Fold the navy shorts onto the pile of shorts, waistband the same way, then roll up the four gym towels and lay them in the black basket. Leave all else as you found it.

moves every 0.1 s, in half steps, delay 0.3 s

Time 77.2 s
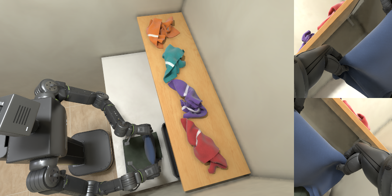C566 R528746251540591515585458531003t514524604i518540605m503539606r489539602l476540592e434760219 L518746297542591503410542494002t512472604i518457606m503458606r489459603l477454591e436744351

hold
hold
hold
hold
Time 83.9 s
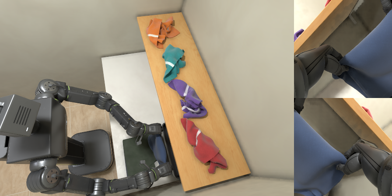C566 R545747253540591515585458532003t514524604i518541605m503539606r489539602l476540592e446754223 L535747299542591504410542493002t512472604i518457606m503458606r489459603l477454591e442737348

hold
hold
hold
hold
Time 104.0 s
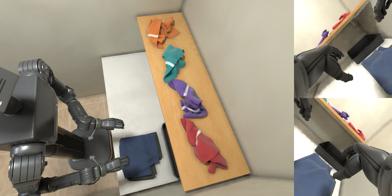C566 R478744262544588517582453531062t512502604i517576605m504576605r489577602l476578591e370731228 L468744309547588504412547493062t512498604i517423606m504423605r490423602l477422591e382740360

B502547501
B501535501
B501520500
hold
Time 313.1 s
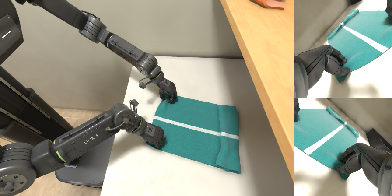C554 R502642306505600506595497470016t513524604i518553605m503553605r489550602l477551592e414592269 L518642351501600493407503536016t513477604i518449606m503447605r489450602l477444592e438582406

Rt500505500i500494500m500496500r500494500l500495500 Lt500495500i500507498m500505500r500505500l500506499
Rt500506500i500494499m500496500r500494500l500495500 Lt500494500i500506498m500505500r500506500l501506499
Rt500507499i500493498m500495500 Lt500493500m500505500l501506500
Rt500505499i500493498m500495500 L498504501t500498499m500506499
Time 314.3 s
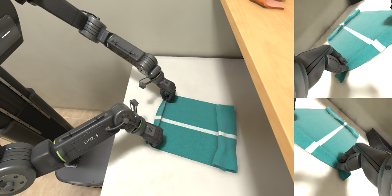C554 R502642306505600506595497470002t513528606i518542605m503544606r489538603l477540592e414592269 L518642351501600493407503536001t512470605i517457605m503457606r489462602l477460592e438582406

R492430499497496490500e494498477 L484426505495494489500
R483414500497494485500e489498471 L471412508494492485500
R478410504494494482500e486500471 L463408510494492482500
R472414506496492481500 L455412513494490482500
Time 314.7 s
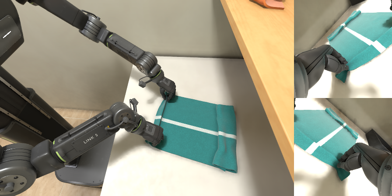C554 R502640306506600505595496470000t513531605i518543606m504545606r489538603l477540592e413592268 L518639351501600492407504535000t513470605i517457606m504457606r489462602l477460592e437582408

R466416507496492481500 L449416515493488480500
R463418510496490481500 L445418515493488480500
R461416511495490479500 L443418514495488479500e450498541
R461416511495490479500e473506493 L443416514496488481500e454496536
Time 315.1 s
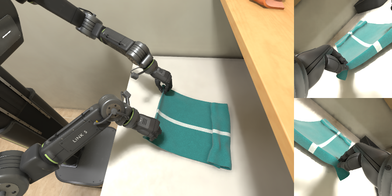C554 R500626306515599503596487474000t514531605i518543606m504545606r489538603l477540592e411592264 L514625352511599489406514531000t513470605i517457606m504457606r489462602l477460592e431582415

R461416511498490480500e461514511 L443416514496488481500e456496532
R461418511498492480500e454518526 L443418514496488481500
R461418511498492480500e459516522 L442420515496488481500
R462422513498492480500e465512520 L445424515496488481500
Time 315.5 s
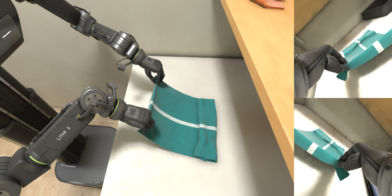C554 R495613308525597502595476480000t514531605i518543606m504545606r489538603l477540592e407593261 L506612355522597487406525524000t512469605i517457606m504456606r489462602l477460592e423582422

R465430510497492482500e468512523 L449430515495490484500
R471442508497494485500e472510523 L458442510497490485500
R476456505497494490500 L467456506497492490500
R484472505 L478472504
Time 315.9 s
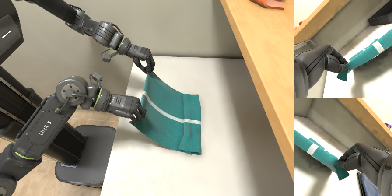C554 R489599310536593502592465485000t514531605i518544606m504545606r489538603l477540592e400595264 L497599357533593487408535517000t512469605i517457606m504456606r489462602l477460592e416582426

R491484501499498496500 L487484502499498496500
hold
hold
hold
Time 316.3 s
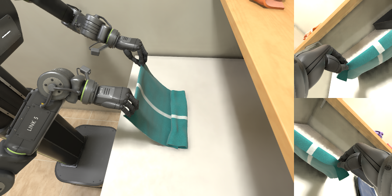C554 R485591311542591502590459488000t514532605i518544606m504545606r489538603l477540592e397596266 L492591359540591487410542512000t512469605i517457606m504456606r489462602l477460592e412582428

hold
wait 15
B497500500
B488499500
B477498500
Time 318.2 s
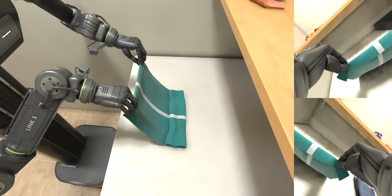C554 R485591311543590502590458489000t514532605i518544606m504545606r489538603l477540592e397596266 L491591359541590487410543512000t512469605i517457606m504456606r489462602l477460592e411582428

R489496498 B465497499
L489494498 B454497499
B445496499
B439496499
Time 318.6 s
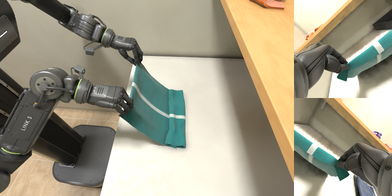C554 R480591312542590502590458489000t514532605i518544606m504545606r489538603l477540592e392596267 L486591359541590487410542512000t512469605i517457606m504456606r489462602l477460592e406582429

B434496499
B431495499
B431495499
B433495498
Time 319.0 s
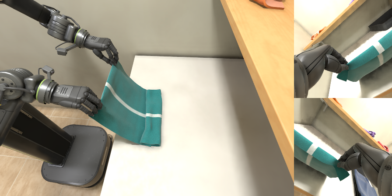C554 R455591312543590502590458488000t514532605i518544606m504545606r489538603l477540592e370596268 L462590360541590486410543512000t512469605i517457606m504456606r489462602l477460592e385582430

B437496498
B443496499
B451496500
B461497499
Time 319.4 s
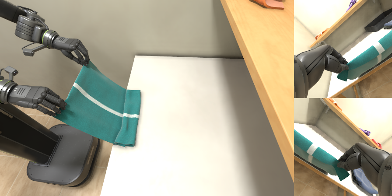C554 R427590313543590502590458488000t514532605i518544606m504545606r489538603l477540592e341596269 L433590361541590486411543512000t512469605i517457606m504456606r489462602l477460592e357582431

B472498499
L504502499501500502500 B484499500
hold
hold
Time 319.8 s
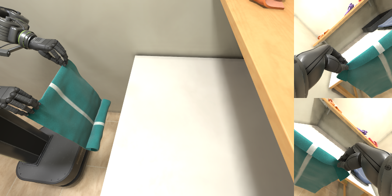C554 R407590314543590502590457488000t514532605i518544606m504545606r489538603l477540592e320596270 L414590362541590486411543513000t512469605i517457606m504456606r489462602l477460592e337582432

hold
hold
hold
hold
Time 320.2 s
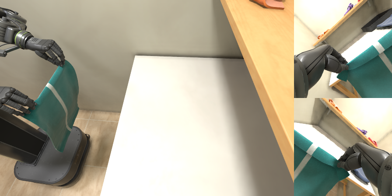C554 R406591314543590502590458488000t514532605i518544606m504545606r489538603l477540592e316596270 L412591362541590486410542513000t512469605i517457606m504456606r489462602l477460592e333582432

hold
hold
hold
hold
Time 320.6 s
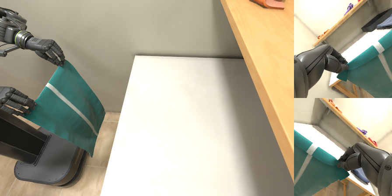C554 R405590314543590502590458488000t514532605i518544606m504545606r489538603l477540592e316596270 L412591362541590486410542513000t512469605i517457606m504456606r489462602l477460592e333582432

hold
hold
hold
hold
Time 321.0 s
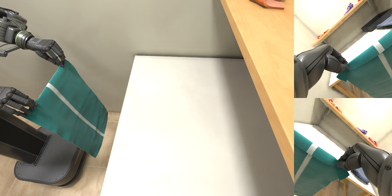C554 R406591314543590502590458488000t514532605i518544606m504545606r489538603l477540592e316596270 L412591362541590486410542513000t512469605i517457606m504456606r489462602l477460592e333582432

hold
hold
hold
hold
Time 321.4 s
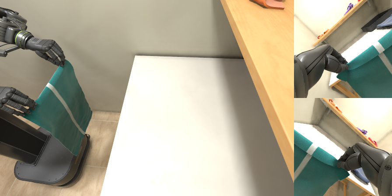C554 R405591314543590502590458488000t514532605i518544606m504545606r489538603l477540592e316596270 L412591362541590486410542513000t512469605i517457606m504456606r489462602l477460592e333582432

hold
R508506497 L508506497
R519516496500500503500 L518516497501500502500
R534528495501500504500 L532528497501500504500
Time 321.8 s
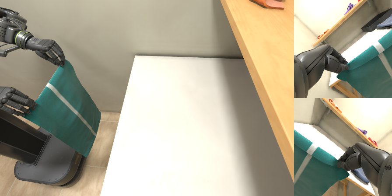C554 R405591314543590502590458488000t514532605i518544606m504545606r489538603l477540592e316596270 L412591362541590486410542513000t512469605i517457606m504456606r489462602l477460592e333582432

R544536496502498506500 L544536496502500506500
R551542495502498506500 L551542495500500507500
R553544494502498506500 L551546495500500507500
R553546494502500506500 L551546495500500507500
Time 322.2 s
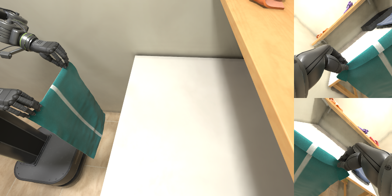C554 R409594314541591502590459488000t514532605i518544606m504545606r489538603l477540592e318596270 L416594362539591487410541513000t512469605i517457606m504456606r489462602l477460592e334582431

R551548495500500507500 L551546495502500506500
R551548495500498507500e537490500 L551546495502500506500
R551548495500498507500e543486488 L549548496502498506500
R550548494501498509500e552480480 L548550495501500509500
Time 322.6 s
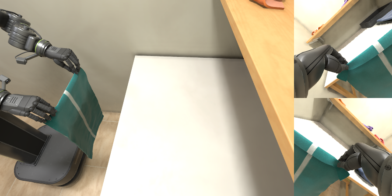C554 R418601313538593503592463488000t514532605i518544606m504545606r489538603l477540592e322595271 L424601361535593487408537513000t512469605i517457606m504456606r489462602l477460592e338583428

R550550494501500509500e557476476 L548550495501500509500
R548550495503500510500e558472478 L548550495503500510500
R548552495503500510500e553474489 L545550494501500512500
R547552493501498512500e546478502 L545550494501500512500
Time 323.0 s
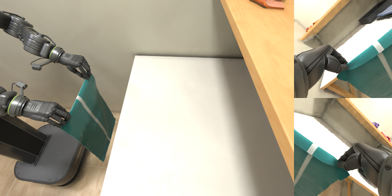C554 R426609313533594503594467489000t514532605i518544606m504545606r489538603l477540592e329593270 L432610361531594488406533513000t512469605i517457606m504456606r489462602l477460592e343584423

R547552493501498512500e541482512 L545550494501500512500
R543548494500498510500e537484517 L541548495501502509500
R536544496501500509500 L536544496501502509500
R528534497500500507500 L528534497502500506500
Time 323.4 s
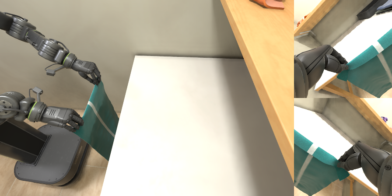C554 R434618312527596504596473489000t514532605i518544606m504545606r489538603l477540592e337589268 L440618360525596489405526514000t512469605i517457606m504456606r489462602l477460592e349584419

R519526496 L520524498501500504500
R510514497
R503506498501500502500 L504504499
L500500500
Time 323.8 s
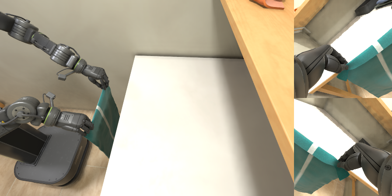C554 R440625311522597504597478489000t514532605i518544606m504545606r489538603l477540592e342587271 L446626359520597490403522514000t512469605i517457606m504456606r489462602l477460592e354584414

hold
hold
hold
hold
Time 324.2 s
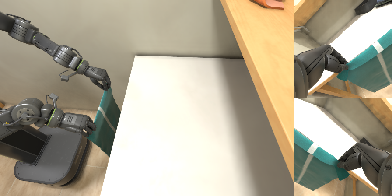C554 R441627311521598505597479489000t514532605i518544606m504545606r489538603l477540592e344586272 L447627359520597489403521515000t512469605i517457606m504456606r489462602l477460592e356583413

B502500500
B505500500
B511501500
B517501500
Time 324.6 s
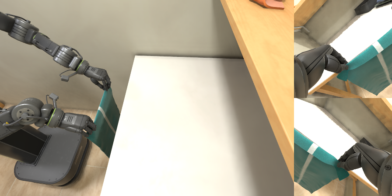C554 R441627311521598505597479489000t514532605i518544606m504545606r489538603l477540592e344586272 L447627359520597489403521515000t512469605i517457606m504456606r489462602l477460592e356583412

B523501500
B529501500
B534502500
B539502500
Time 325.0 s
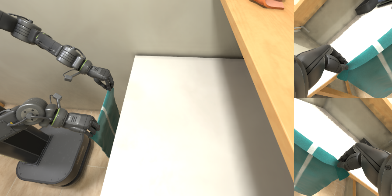C554 R446627311521598505597479489000t514532605i518544606m504545606r489538603l477540592e348586271 L452627359520597489403521515000t512469605i517457606m504456606r489462602l477460592e360583412

B543502500
B547502500
B550502500
B554502500
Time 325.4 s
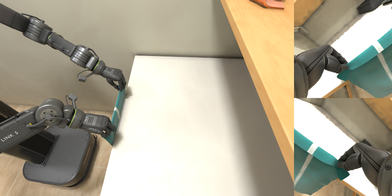C554 R461627309521598505597479489000t514532605i518544606m504545606r489538603l477540592e362586270 L467627357520597489403521515000t512469605i517457606m504456606r489462602l477460592e373583411

B557503500
B559503500
B561503500
B562503500
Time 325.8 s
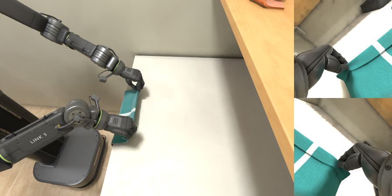C554 R482627307521598505597479489000t514532605i518544606m504545606r489538603l477540592e382586268 L488627355520597489403521515000t512469605i517457606m504456606r489462602l477460592e394583409

B562503500
B562503500
B562503500
B561503499
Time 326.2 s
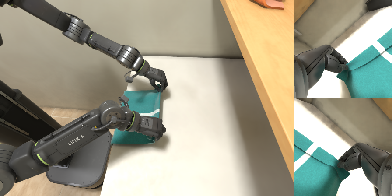C554 R507627306521598505597479489000t514532605i518544606m504545606r489538603l477540592e407586266 L514627353520597489403521515000t512469605i517457606m504456606r489462602l477460592e419583407

B559502499
B557502500
B554503500
B551503500
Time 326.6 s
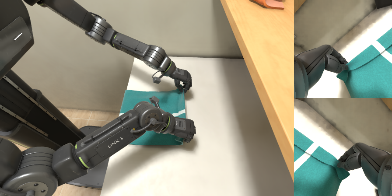C554 R533627303521598505597479489000t514532605i518544606m504545606r489538603l477540592e433586264 L539627351520597489403521515000t512469605i517457606m504456606r489462602l477460592e444583405

B547502500
B543502500
B539502500
B534502500
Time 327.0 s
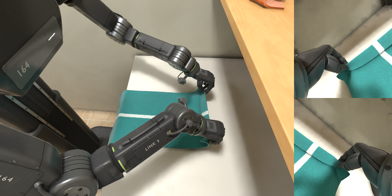C554 R555627301521598505597479489000t514532605i518544606m504545606r489538603l477540592e455587262 L561627349520597489403521515000t512469605i517457606m504456606r489462602l477460592e467583403

B529501500
B523501500
B517501500
B511501500
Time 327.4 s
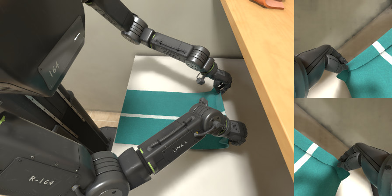C554 R570627300521598505597480489000t514532605i518544606m504545606r489538603l477540592e472587261 L577627348519598489403521515000t512469605i517457606m504456606r489462602l477460592e483583402

B506500500
hold
hold
hold
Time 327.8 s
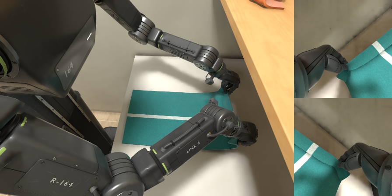C554 R577627300521598505597479489000t514532605i518544606m504545606r489538603l477540592e479587260 L583627347520598489403521515000t512469605i517457606m504456606r489462602l477460592e491583401

hold
R502504499500500493500 L500506500498500494500
R503510498498500487500 L502512499498498487500
R505520496498502477500 L500520500497498475500
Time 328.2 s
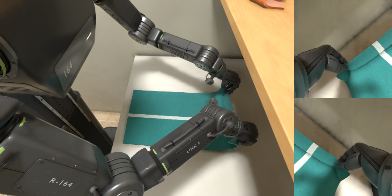C554 R577627299521598505597479489000t514532605i518544606m504545606r489538603l477540592e480587260 L583627347520597489403521515000t512469605i517457606m504456606r489462602l477460592e492583401

R506528498497502468500 L500524500495496466500
R503530498498502460500 L497528500495496459500
R497530500497502455500 L494528499496496456500
R490526500496502454500 L489526498494496455500
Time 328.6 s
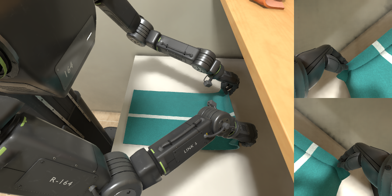C554 R578629299529596504595472489000t514532605i518544606m504545606r489538603l477540592e478587261 L584629347527595488405529514000t512469605i517457606m504456606r489462602l477460592e490585400

R484526502496504454500 L484524499493498453500
R475526503496502456500 L478522501494498457500m501515491
R469526505496502461500 L470526502496498464500
R466522505496500471500 L462528503497498472500
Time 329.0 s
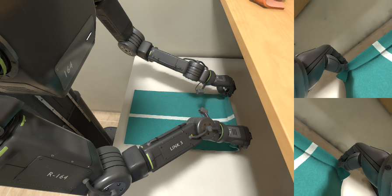C554 R579633299551586501586450488000t514532605i518544606m504545606r489538603l477540592e472591265 L585633347549586486414551510000t512468605i518457606m504455606r489462602l477460592e480592393

R465518506498500480500 L458526503499498481500
R468512503499500488500 L461522504
R471510504 L468516503m503515492
R477508502500500497500 L476510505e482500486
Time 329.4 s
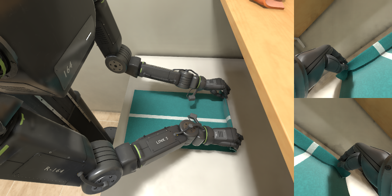C554 R575637299567574499574434488000t514532605i518544606m504546606r489538603l477540592e466594270 L581636347565574483426567508000t512468605i517457606m502456606r489462602l477460592e467597373

R482506503 L482506503499498498500e488500497
R488504501 Lt507458472
hold
hold
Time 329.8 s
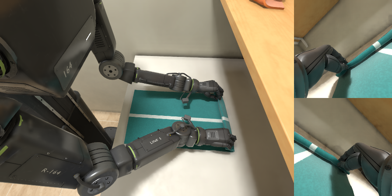C554 R571639300569572499571431489000t514532605i518544606m504546606r489538603l477540592e463595269 L576639348567572483428569507000t512468605i517457606m503455607r489462602l477460592e462597365

hold
hold
R498502501500500503500 L498502501501500502500
R500504500501500504500 L498504501502500506500
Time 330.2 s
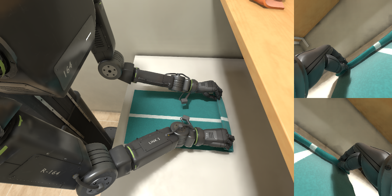C554 R570639300570572499571431488000t514532605i518544606m504546606r489538603l477540592e463595268 L576639348568572484428569507000t512468605i517457606m503455607r489462602l477460592e461597365

R500506500500500507500 L498506501501500509500
R499506498501500509500 L498506501501500509500
hold
hold
hold
